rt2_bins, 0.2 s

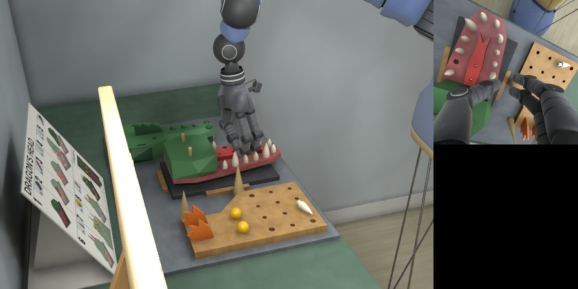R 669 -84 134, -9 7 -99, -45 89 10, 19, tips 0 -22 176, 15 23 178, -15 18 177. Base. Camera 870 1090 809, -10 -87 -49, -99 13 -3

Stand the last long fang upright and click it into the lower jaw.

0 112 149 128 125 126 82 213 128 128 128 128 128 128 128 128 128 128 128 128
